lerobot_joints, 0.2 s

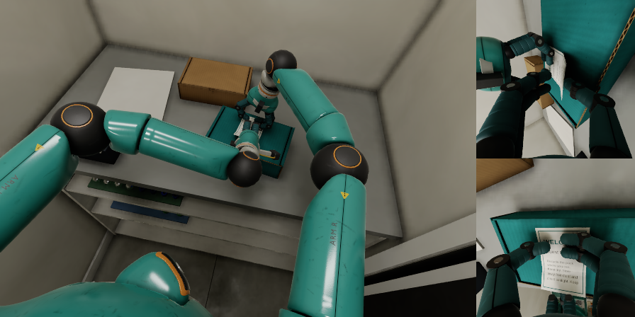R joints 97 36 -77 44 -77 79 -51, 647 -136 78, 6 22 -97, -20 -95 -23, 14, tips 0 -16 130, 12 14 130, -12 15 130. L joints 107 11 -89 83 -142 84 -82, 564 -134 113, 83 2 -55, -55 11 -83, 18, tips 0 21 146, 12 -14 147, -12 -15 147. Torso joints 472. Base. Camera 109 -133 667, 55 2 -83, 15 -99 7
{"right_j1.pos": 97.0, "right_j2.pos": 36.5, "right_j3.pos": -76.5, "right_j4.pos": 44.1, "right_j5.pos": -76.7, "right_j6.pos": 79.4, "right_j7.pos": -51.3, "right_grip.pos": 11, "right_thumb_x.pos": 0.0, "right_thumb_y.pos": -16.1, "right_thumb_z.pos": 129.6, "right_index_x.pos": 11.5, "right_index_y.pos": 14.4, "right_index_z.pos": 130.3, "right_middle_x.pos": -11.5, "right_middle_y.pos": 14.6, "right_middle_z.pos": 130.2, "left_j1.pos": 106.6, "left_j2.pos": 11.5, "left_j3.pos": -88.9, "left_j4.pos": 82.8, "left_j5.pos": -141.5, "left_j6.pos": 84.0, "left_j7.pos": -82.3, "left_grip.pos": 14, "left_thumb_x.pos": 0.0, "left_thumb_y.pos": 20.6, "left_thumb_z.pos": 145.8, "left_index_x.pos": 11.5, "left_index_y.pos": -14.2, "left_index_z.pos": 146.5, "left_middle_x.pos": -11.5, "left_middle_y.pos": -14.8, "left_middle_z.pos": 146.7, "t1.pos": 472.2, "forward.pos": 0.0, "left.pos": 0.0, "turn_left.pos": 0.0}

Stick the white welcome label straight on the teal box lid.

{"right_j1.pos": 95.9, "right_j2.pos": 36.2, "right_j3.pos": -76.4, "right_j4.pos": 43.9, "right_j5.pos": -76.5, "right_j6.pos": 78.1, "right_j7.pos": -51.9, "right_grip.pos": 16, "right_thumb_x.pos": 0.0, "right_thumb_y.pos": -16.3, "right_thumb_z.pos": 129.2, "right_index_x.pos": 11.5, "right_index_y.pos": 21.3, "right_index_z.pos": 135.0, "right_middle_x.pos": -11.5, "right_middle_y.pos": 20.6, "right_middle_z.pos": 136.2, "left_j1.pos": 106.9, "left_j2.pos": 11.9, "left_j3.pos": -88.7, "left_j4.pos": 83.6, "left_j5.pos": -141.4, "left_j6.pos": 84.5, "left_j7.pos": -82.3, "left_grip.pos": 13, "left_thumb_x.pos": 0.0, "left_thumb_y.pos": 18.6, "left_thumb_z.pos": 144.8, "left_index_x.pos": 11.5, "left_index_y.pos": -14.5, "left_index_z.pos": 146.7, "left_middle_x.pos": -11.5, "left_middle_y.pos": -15.1, "left_middle_z.pos": 146.0, "t1.pos": 470.9, "forward.pos": -0.2, "left.pos": 0.0, "turn_left.pos": 0.0}
